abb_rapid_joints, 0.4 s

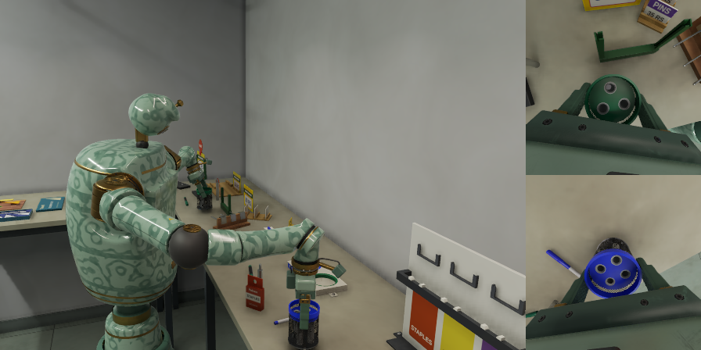R joints 87 44 -86 78 116 -104 66, 561 -300 939, -1 0 -100, 0 -100 0, 79. L joints 150 128 -93 60 107 -121 -28, 112 784 945, 41 0 -91, 0 -100 0, 78. Torso joints 332. Base. Camera 507 -1305 1540, -5 97 -23, 100 5 1
T_ROB_R: MoveAbsJ [87.4,43.7,-86.1,77.5,116.5,-103.7,66.2], vmax, fine, tool0;
T_ROB_R: g_MoveTo 78.5;
T_ROB_L: MoveAbsJ [149.9,127.6,-93.3,60.0,106.9,-121.0,-27.5], vmax, fine, tool0;
T_ROB_L: g_MoveTo 78.5;
Set_torso [332.1];
Set_base [0.0,0.0,0.0];

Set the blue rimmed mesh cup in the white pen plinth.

T_ROB_R: MoveAbsJ [93.2,36.6,-88.2,77.4,121.9,-108.2,80.1], vmax, fine, tool0;
T_ROB_R: g_MoveTo 75.0;
T_ROB_L: MoveAbsJ [139.4,127.9,-88.3,77.0,122.0,-128.9,-6.6], vmax, fine, tool0;
T_ROB_L: g_MoveTo 75.0;
Set_torso [330.9];
